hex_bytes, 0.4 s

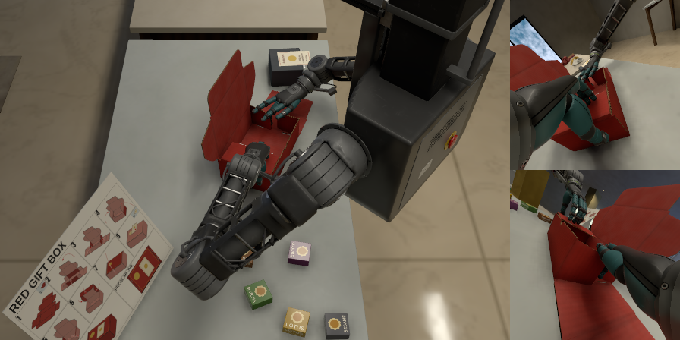R 92 1399 1363, -33 88 -34, -74 -47 -49, 0, tips 47 105 76, 27 143 96, 5 78 124, -17 148 93. L 30 1326 1107, 8 97 24, -19 25 -95, 73, tips 15 -3 124, 21 -91 125, 4 -90 125, -13 -91 122. Base. Camera 1416, 1 77 64, 100 -1 0

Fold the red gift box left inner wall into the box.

800800800800800800FFF8008008008008008008008008008008008007FE7CD8698888279033E480080080080080F800800800800800800800800800800
